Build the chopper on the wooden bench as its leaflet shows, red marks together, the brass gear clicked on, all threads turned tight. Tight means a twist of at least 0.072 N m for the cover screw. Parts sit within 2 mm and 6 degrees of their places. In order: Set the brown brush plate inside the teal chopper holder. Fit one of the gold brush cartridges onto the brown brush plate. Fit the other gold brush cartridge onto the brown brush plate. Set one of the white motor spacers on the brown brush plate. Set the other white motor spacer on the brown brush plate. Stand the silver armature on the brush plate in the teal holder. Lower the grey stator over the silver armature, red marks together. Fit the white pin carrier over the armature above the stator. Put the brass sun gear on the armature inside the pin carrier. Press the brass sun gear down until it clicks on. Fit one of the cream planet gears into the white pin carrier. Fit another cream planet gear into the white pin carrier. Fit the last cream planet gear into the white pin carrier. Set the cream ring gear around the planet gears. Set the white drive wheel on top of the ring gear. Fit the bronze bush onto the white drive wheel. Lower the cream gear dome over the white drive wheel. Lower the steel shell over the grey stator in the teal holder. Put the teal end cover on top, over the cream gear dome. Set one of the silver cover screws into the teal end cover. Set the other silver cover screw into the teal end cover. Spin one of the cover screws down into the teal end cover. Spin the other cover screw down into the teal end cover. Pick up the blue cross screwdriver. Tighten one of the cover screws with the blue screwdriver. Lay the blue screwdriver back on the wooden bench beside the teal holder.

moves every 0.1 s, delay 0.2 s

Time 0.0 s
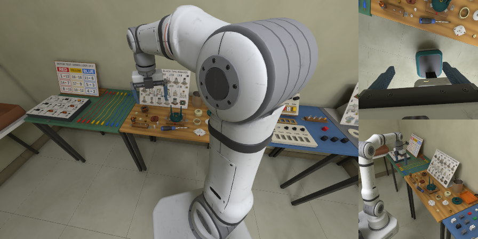C545 R469585366500600500598500519110e517516287

hold
B503500497
B512500488
B524499475
B533499462
R501501503 B539499452
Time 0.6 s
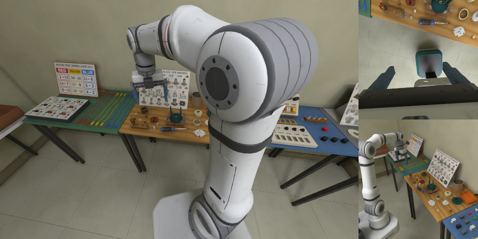C545 R469585366500600500598500519110e517516288

B541498446
B539497444
B532498450
B522497462
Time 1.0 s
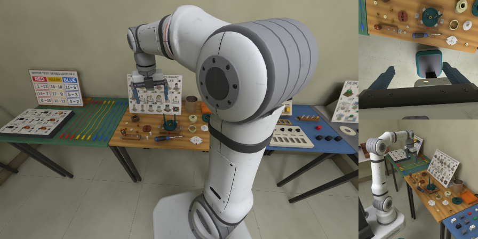C545 R469585366500600500598500519110e517516286

B511495481
hold
R499499497
hold
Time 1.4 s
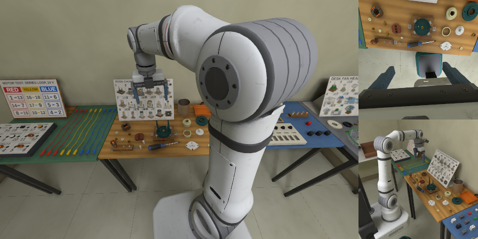C545 R469585366500600500598500519110e517516287

hold
hold
hold
R496507502500495500500 B500500500
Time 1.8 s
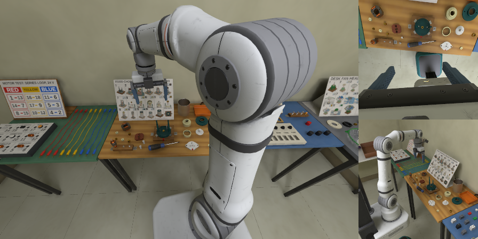C545 R468585366500600500598500519110e517516287

R491516504500490500500
R485526505500484500500
R480533507500479500500
R477537509500476500500
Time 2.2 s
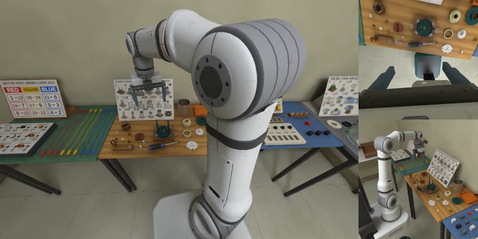C545 R465591367500600500595500532110e515517290

R477539509500475500500
R478539509500475500500
R477539509500475500500
R477539509500475501500
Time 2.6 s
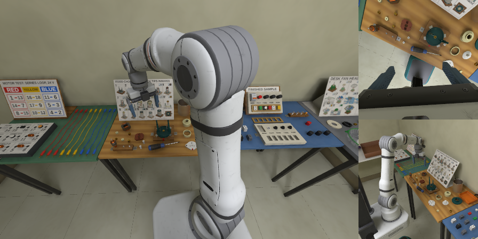C545 R456607371500600500577500564110e507520299

R477539509500475501500
R477538508501475501500
R477538509501475500460
R477538509500475500500
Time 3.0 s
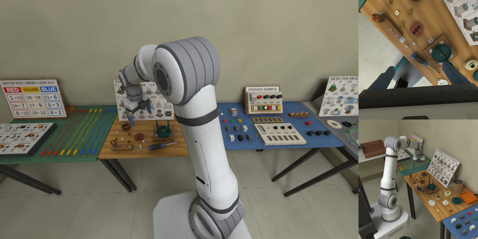C545 R446624375500600500549500587110e498526308

R477539509500476501500
R477539509500476501500
R478538508500476500500
R480535507501478500500
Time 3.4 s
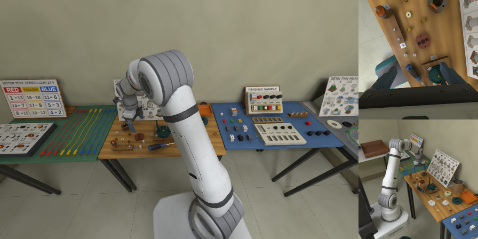C545 R436641379500600499514501599091e488534318

R484531506501482501500
R489522504500488501500
R494515503500493500500
R498507501
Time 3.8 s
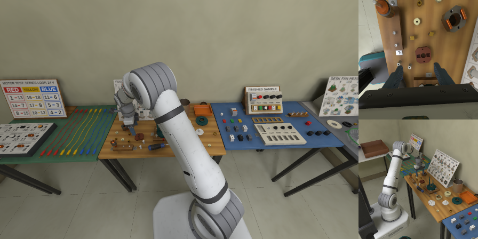C545 R429654382500600500488500599070e480543324

hold
hold
R500500500
R500501500
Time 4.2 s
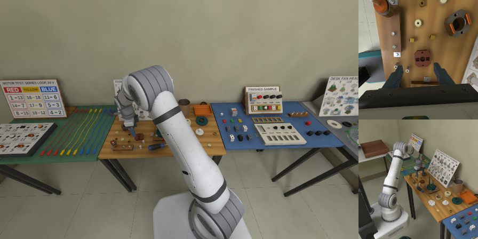C545 R429656382500600500485500599070e479544324

R500507501
R501514503
R502524506
R503531507500501501500
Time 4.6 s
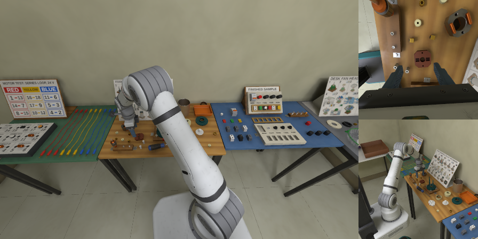C545 R429659383500600500485500599070e479545326

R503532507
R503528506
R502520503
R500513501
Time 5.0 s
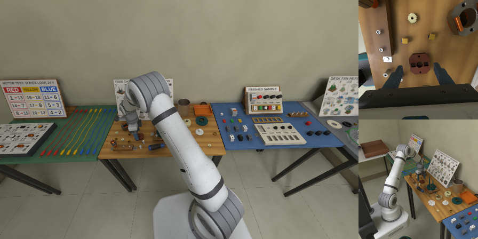C545 R430671385499600500486500599070e476552331

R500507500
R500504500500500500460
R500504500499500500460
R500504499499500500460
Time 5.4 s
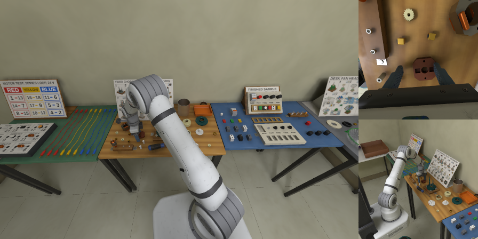C545 R430674386499600501486499599070e475553332

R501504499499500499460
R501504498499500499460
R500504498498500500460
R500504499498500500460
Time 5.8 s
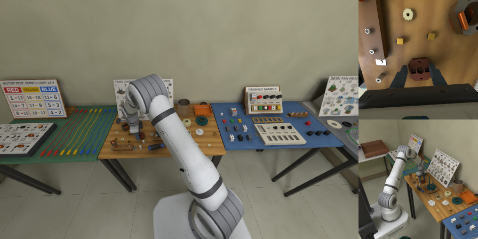C545 R430674386499600501486499599044e475553332

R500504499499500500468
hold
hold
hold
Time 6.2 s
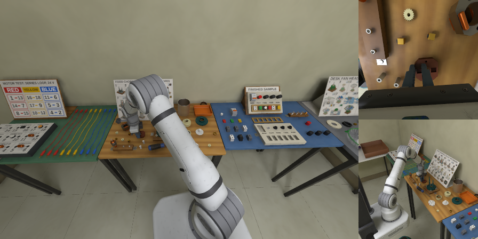C545 R430674386499600501486499599005e475553332

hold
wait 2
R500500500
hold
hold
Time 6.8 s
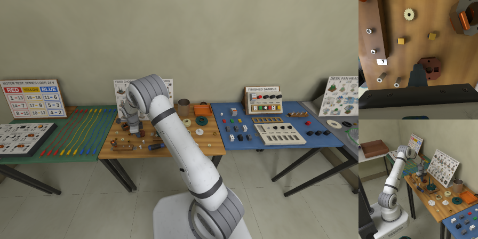C545 R430674386499600500486500599000e475553332

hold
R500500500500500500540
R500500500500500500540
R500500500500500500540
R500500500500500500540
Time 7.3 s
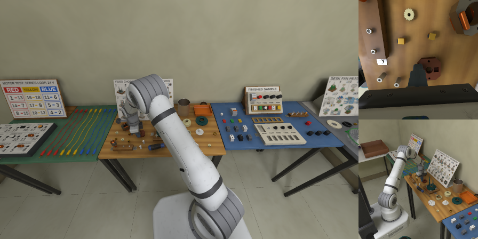C545 R430674386499600500486500599003e475553332

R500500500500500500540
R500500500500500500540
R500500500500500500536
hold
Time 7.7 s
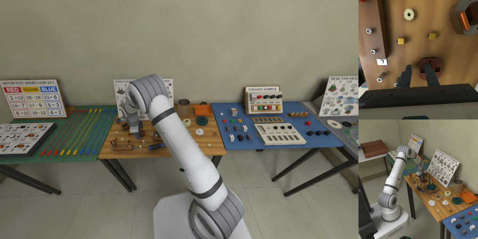C545 R430674386499600500486500599039e475553332

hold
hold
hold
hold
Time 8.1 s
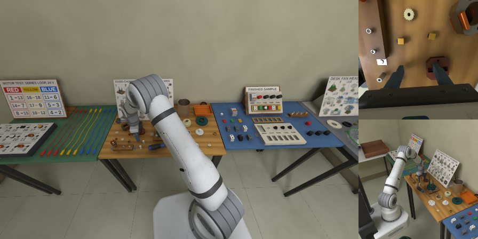C545 R430674386499600500486500599071e475553332

R500497500
R500490500
R500483500499500500500
R500479499
R500481500
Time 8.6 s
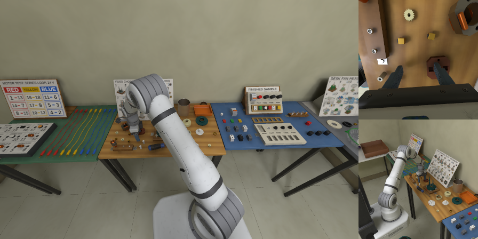C545 R430671386499600500486500599071e476551331

R500490500500500499500
hold
hold
hold
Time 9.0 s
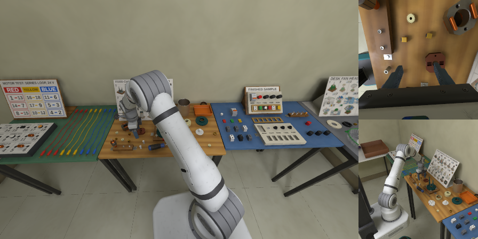C545 R430665386500600499486501599071e477549330

hold
R500503505
R501507511501501500500
R501511518
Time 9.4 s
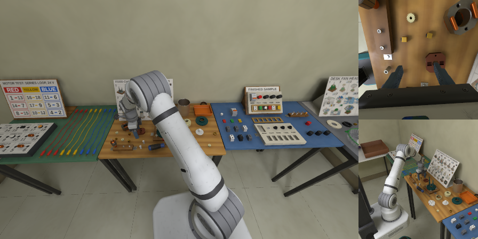C545 R430666386500600499486501599071e477550330

R501513522
R501514522
R500513519500500501500
R500511511
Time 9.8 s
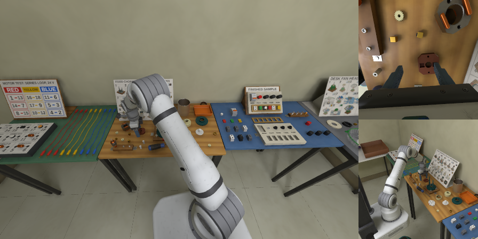C545 R431670394500600500487500599071e476556336

R500509505
hold
hold
R501500500
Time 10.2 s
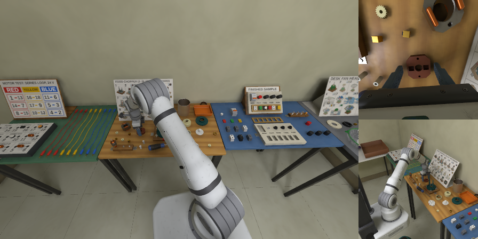C545 R431675398499600500487500599071e476560338

R500500500500500500460
R500500500500500500460
R500500500500500500460
R500500500500500500460
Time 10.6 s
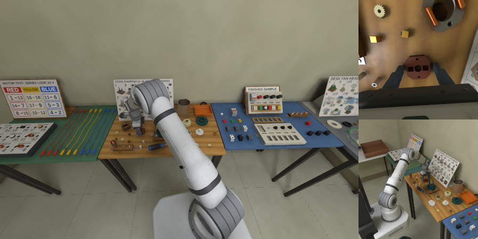C545 R431675398499600500487500599060e476560338

R500500500500500500490
R500500500500500500490
R500500499500500500490
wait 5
R501492500
R503482500
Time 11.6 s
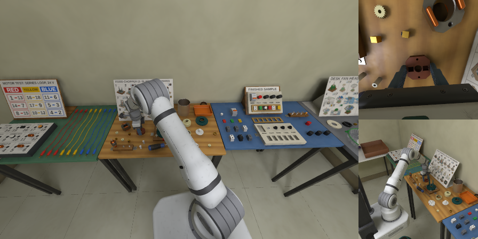C545 R431675398499600500487500599053e476560338

R508469499500501500500
R513461498
R519456498500501500500
R523456497500502499500
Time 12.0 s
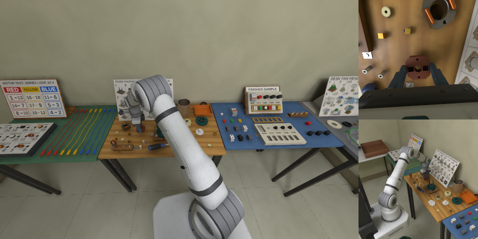C545 R434664398499600500488500599053e480553335

R524456497
R526457496500502500500
R530462496500502500500
R535470496500503500500
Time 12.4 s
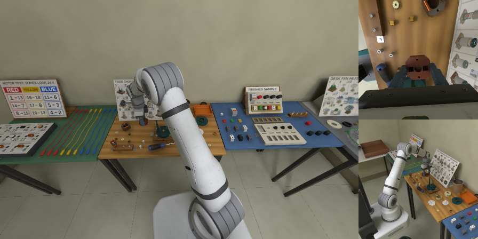C545 R444645396499600501490499600053e489541328

R541482495499503499500
R545490494499503499500
R542496494500503499500
R534499495500502500500
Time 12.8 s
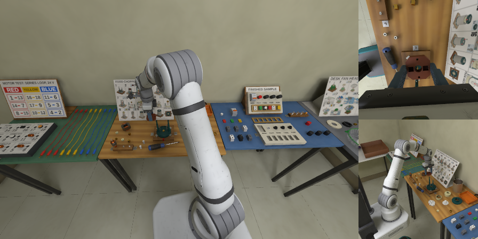C545 R460636394500600500495500600053e499532322

R523502497500502500500
R514504499
R506503500
hold
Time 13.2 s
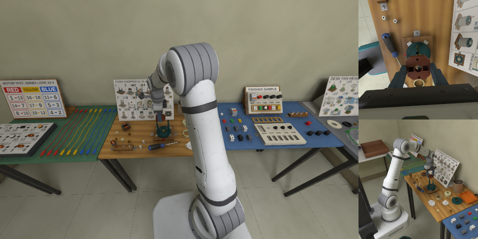C545 R471637392500600500498500600053e504530320

hold
hold
R501507500
R502515500
R501522500
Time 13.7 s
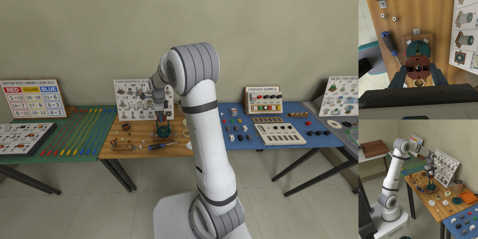C545 R472638392500600500498500600053e504530320

R500524500
R500521500
R500514500
hold
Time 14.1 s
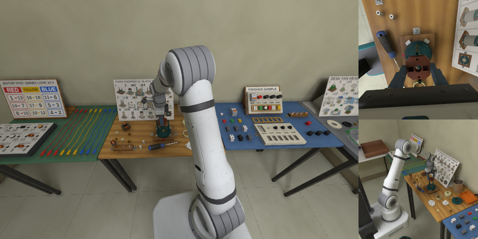C545 R472647392500600500498500600053e503533324

R500501499
hold
R500500500
hold
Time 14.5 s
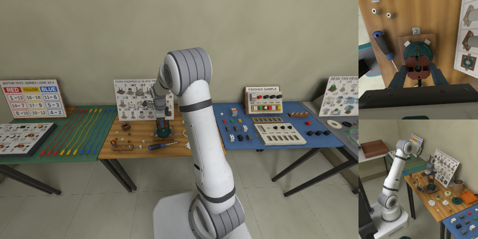C545 R472649392500600500498500600053e502533325

R500500500
R500501500
R500502500
R500502500
R500502500
R500502500
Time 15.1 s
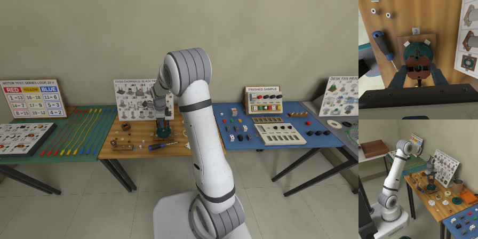C545 R472650392500600500498500600053e502534325

R500503500
R500503500
R500504500
R500505499
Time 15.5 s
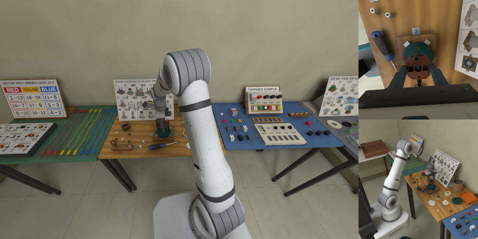C545 R472651393500600500498500600053e502534326

R500506499
R500505500
R500505500
R500505500
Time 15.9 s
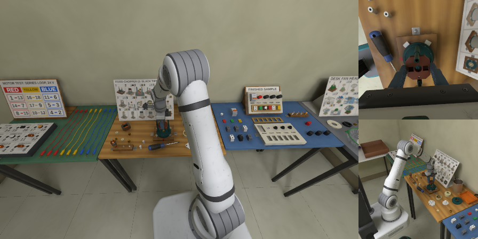C545 R472654392500600500498500600053e501535327

R500506500
R500506500
R500505500
R500505499
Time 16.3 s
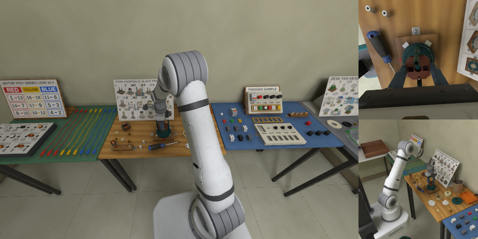C545 R472656393500600500498500600053e501536328

R500506499
R500506500
R500505500
R500505500
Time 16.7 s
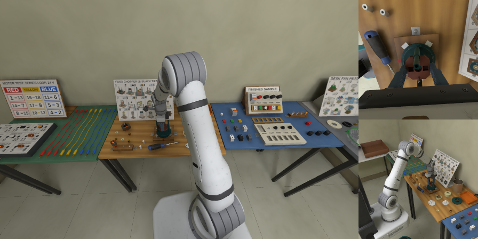C545 R472659392500600500498500600053e500537329

R500505500
R500506500
R500506500
R500506499
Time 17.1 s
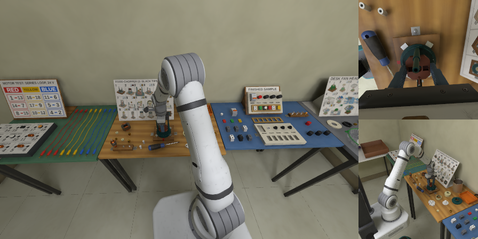C545 R472661393500600500498500600053e500538331

R500505500
R500505500
R500503500
R500502500
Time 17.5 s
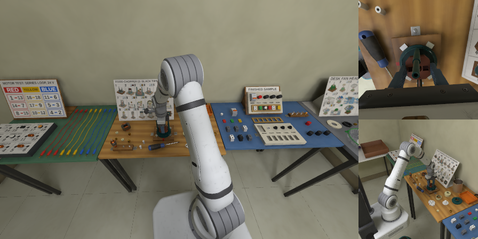C545 R472664393500600500498500600053e499539332

hold
hold
hold
R500499499500500500510
R500499499500500500506
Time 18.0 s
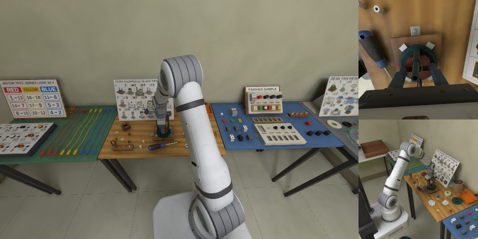C545 R472664393500600500498500600053e499540332

R500500500
hold
hold
hold
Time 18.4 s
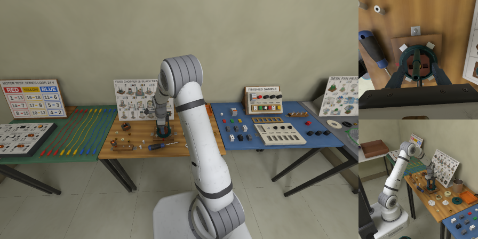C545 R472664393500600500498500600059e499540332

R500497499
R500489500
R500477500
R501463500
R500454499
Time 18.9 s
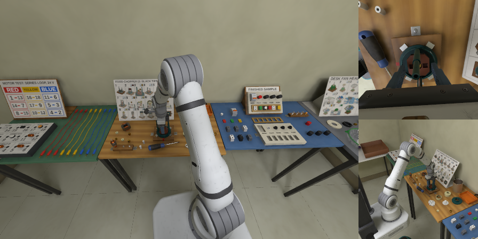C545 R472661392500600500498500600059e500537330

R498454499
R492461498
R479474495499501500500
R465486492
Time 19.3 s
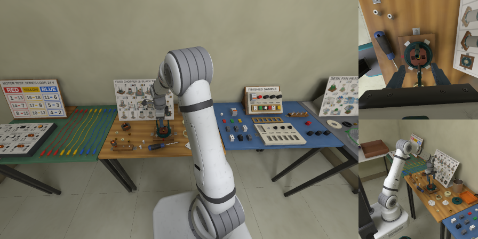C545 R471643392500600500498499600059e503531322

R454498489
R448504487500500500471
R446506486
R446506486
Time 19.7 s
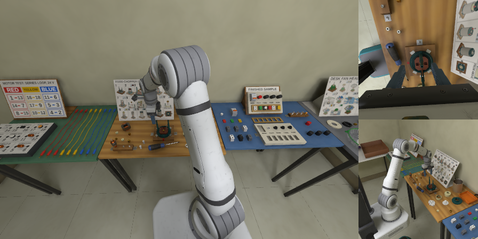C545 R456639389500600500499500600059e496533320

R447506487
R447506487500500501500
R447507487
R447507487
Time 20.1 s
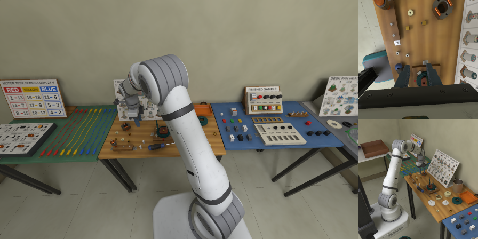C545 R433641383500600500499500600030e484538321

R449509487
R455514489
R469522493
R483526496
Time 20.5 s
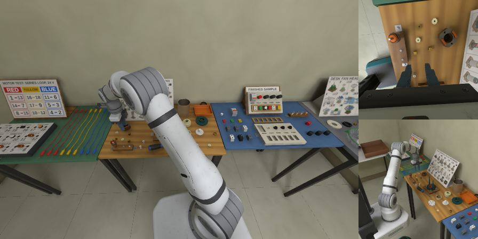C545 R411645378500600500499500600030e471547321

R494522498
R498515499
hold
R501502500
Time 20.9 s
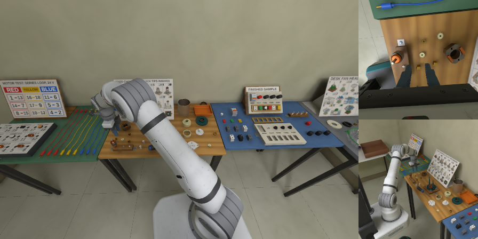C545 R404654377500600500499500600030e467552323

hold
hold
R504506500
R510514500
